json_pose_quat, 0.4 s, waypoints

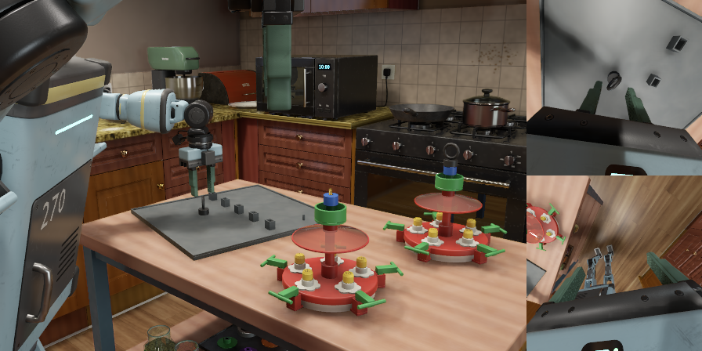R 423 -266 424, 0 0 -100, 0 -100 0, 110. L 256 581 79, 0 0 -100, 78 63 0, 43. Base. Camera 399 -795 473, 2 97 -25, 100 -2 -2
{"right": {"position": [0.423, -0.266, 0.424], "rotation": [0.001, -1.000, -0.001, 0.001], "gripper": 0.110}, "left": {"position": [0.256, 0.581, 0.079], "rotation": [0.000, 0.430, 0.903, -0.001], "gripper": 0.043}, "base": [0.000, 0.000, 0.000]}

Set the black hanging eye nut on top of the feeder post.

{"right": {"position": [0.423, -0.266, 0.423]}, "left": {"position": [0.256, 0.580, 0.023]}}
